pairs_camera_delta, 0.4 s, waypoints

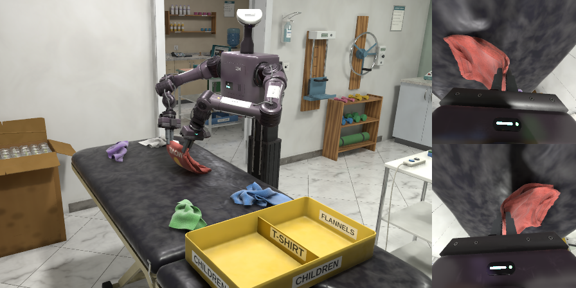R -234 -9 1963, 2 99 -10, 78 5 63, 7. L -145 29 1848, -40 82 41, -77 -6 -63, 8. Base. Camera 1576, 2 -95 -31

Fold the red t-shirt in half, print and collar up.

R: position x=-36 y=-43 z=-39 rotation rx=-6.8 ry=-2.2 rz=+9.4 grip=-2 | L: position x=-37 y=-44 z=-40 rotation rx=-6.9 ry=-2.2 rz=+9.3 grip=-2 | base forward=+0 left=+0 turn_left=+0.0
